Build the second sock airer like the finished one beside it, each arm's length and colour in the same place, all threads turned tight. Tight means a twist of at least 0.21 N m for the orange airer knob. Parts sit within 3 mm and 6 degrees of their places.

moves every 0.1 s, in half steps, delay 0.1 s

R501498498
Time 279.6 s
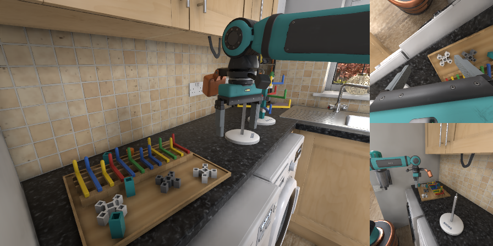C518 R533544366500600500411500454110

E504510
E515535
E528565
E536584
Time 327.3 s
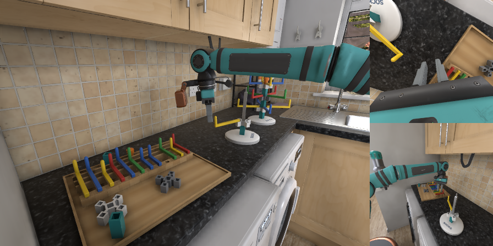C518 R519554420511599499486501401022

R359518392498544502500
R359518391498544501500
R358520392500544500500
R358522393500544500500
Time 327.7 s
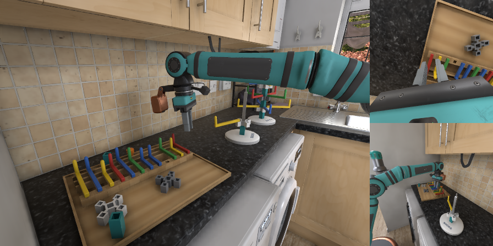C518 R497557404510599496463500407022

R361524393499544503500
R362528394499544503500
R367530397499544503500
R374536403498540501500
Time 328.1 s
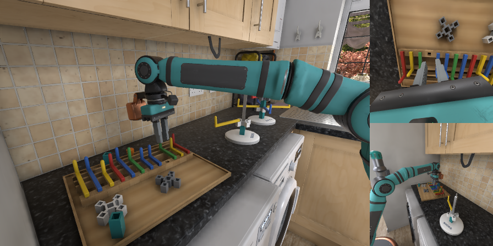C518 R474561387509599494442500419022

R395544418498534501500
R421554437499526501500
R449564457500518500500
R472570477
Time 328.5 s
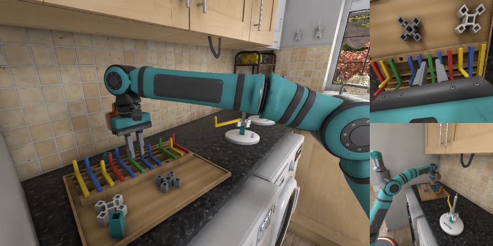C518 R456568374508599492427500432022

R489564488
R498552496
R501532498
R503516500
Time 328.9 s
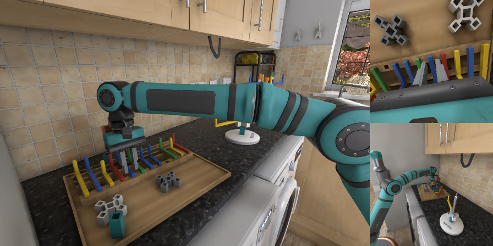C518 R453579371508599492424501435022

hold
hold
hold
hold
hold
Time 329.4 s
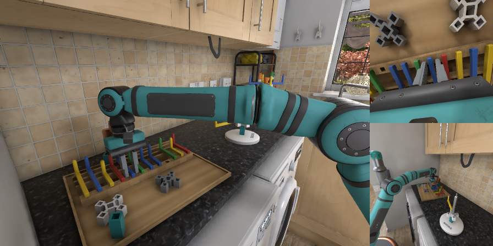C518 R453581371507599492424500435022

hold
R504496501
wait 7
R503496497500500500493
R501496496500500500478
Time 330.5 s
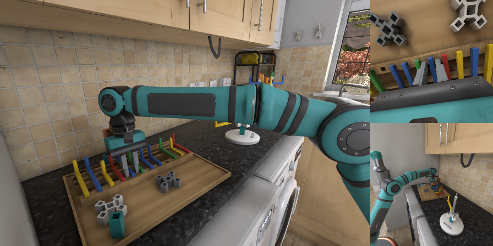C518 R453581371507599492424500435022

hold
R501496498
hold
R503494500
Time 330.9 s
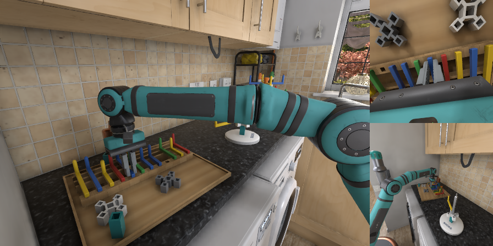C518 R453581371507599492424500435011

R503484500
R503470500
R504446501
R507424504500498503500
R524406515503494505500
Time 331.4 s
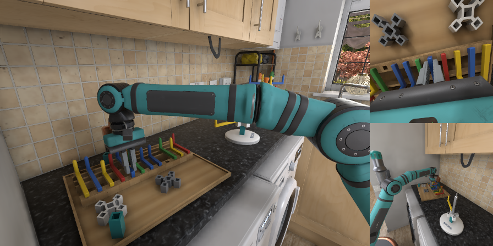C518 R453578371507599492424500435011

R544398532509490508500
R573400556512486511500
R599408575513484512500
R616426592512486511500
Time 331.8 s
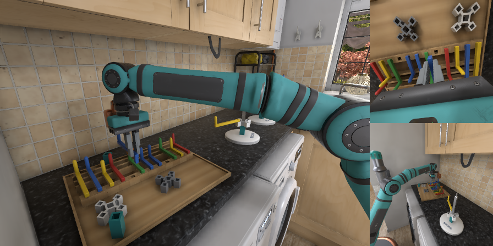C518 R457564375504600495427500432011

R628442600509488508500
R633456604506492506500
R636466605504494504500
R638472604504498504500
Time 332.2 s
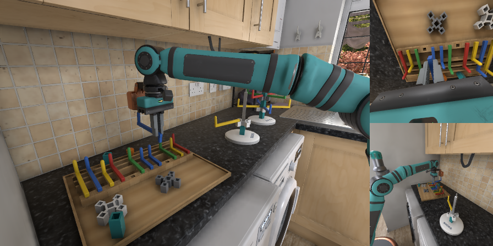C518 R476554390499600500432500427011

R639474604506498503500
R640474603506498503500
R638474604506498503500
R638476608504498504500
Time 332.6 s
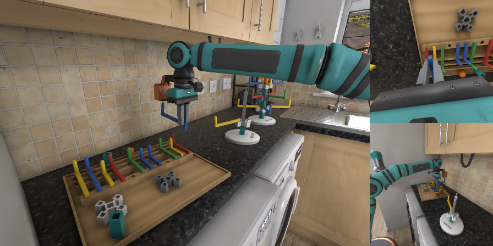C518 R497550406497600502433499426011

R634476611
R628480616
R623482621
R620486626501502499500
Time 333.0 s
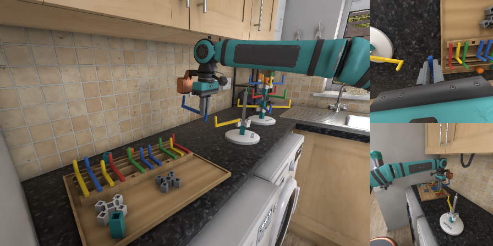C518 R517547423495600503434499425011

R617488632
R612494635504506502500
R607498637505510503500
R607502635508516506500
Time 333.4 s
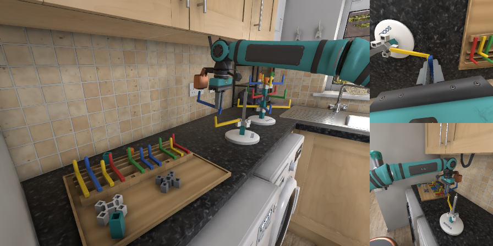C518 R535545443495600503433499426011

R603502631510522507500
R597504614507528504500
R591504596503534500500
R578506565491542492500
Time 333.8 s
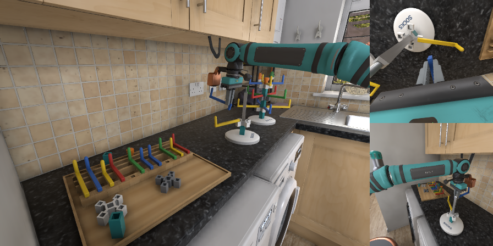C518 R551546464492599508426499433011

R569508536481548485500
R552518506471548482500
R538530489469542482500
R523544483475530487500
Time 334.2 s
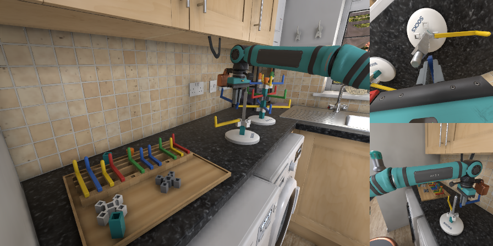C518 R562548472498600502412499452011

R513552486484518492500
R506548490
R502538494
R501522496
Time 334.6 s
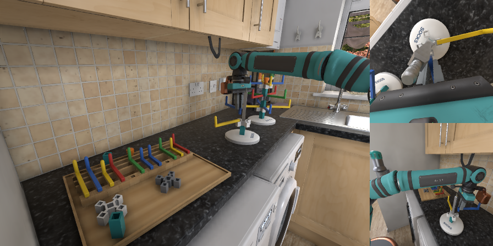C518 R565555470504599490407500464011

hold
hold
hold
hold
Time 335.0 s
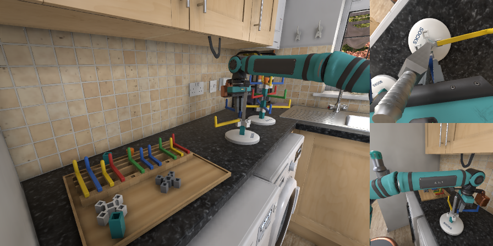C518 R565558470504599490406500465011

hold
hold
R501498498
hold
hold
R501498498
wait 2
R501502498
R501506498500502500500
R501514498
R501522498
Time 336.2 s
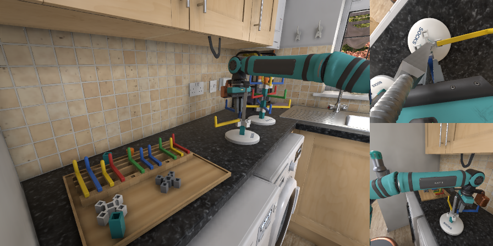C518 R565559470504599490406500465011

R503526499
R503526499
R501524498
R501518498
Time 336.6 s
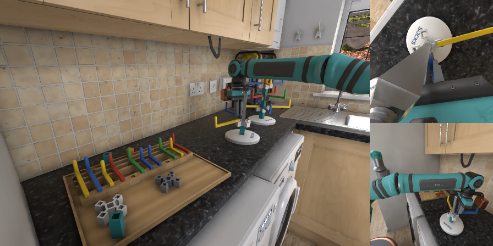C518 R565563470504599490406500466011

hold
hold
hold
hold
